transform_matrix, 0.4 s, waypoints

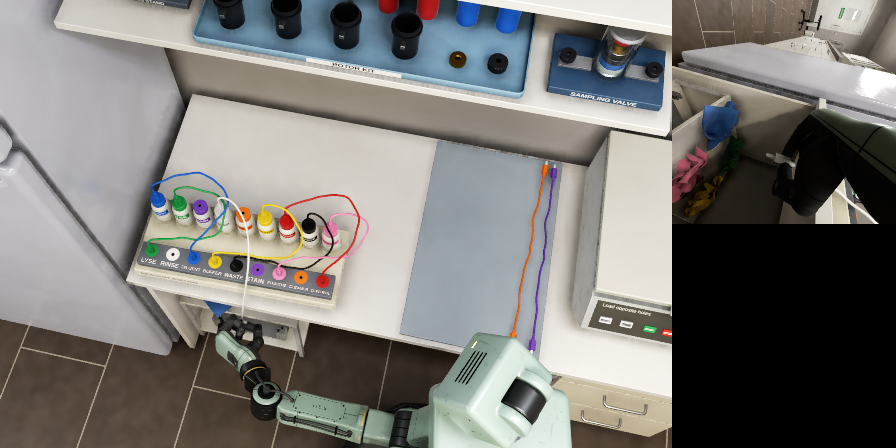R 378 503 667, 89 -17 -42, 20 98 3, 0, tips 22 42 126, 25 69 130, 8 53 77, -13 50 68. Base. Camera -177 210 2530, 41 4 -91, 6 -100 -2
matrix: -0.408 0.197 0.892 0.378 0.109 0.980 -0.166 0.503 -0.906 0.029 -0.421 0.667; gripper: 0.000; thumb: 0.022 0.042 0.126; index: 0.025 0.069 0.130; middle: 0.008 0.053 0.077; ring: -0.013 0.050 0.068
base: 0.000 0.000 0.000

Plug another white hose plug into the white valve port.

matrix: -0.408 0.197 0.891 0.369 0.109 0.980 -0.167 0.505 -0.906 0.029 -0.421 0.692; thumb: 0.025 0.064 0.115; index: 0.030 0.045 0.113; middle: 0.008 0.054 0.076; ring: -0.013 0.051 0.067
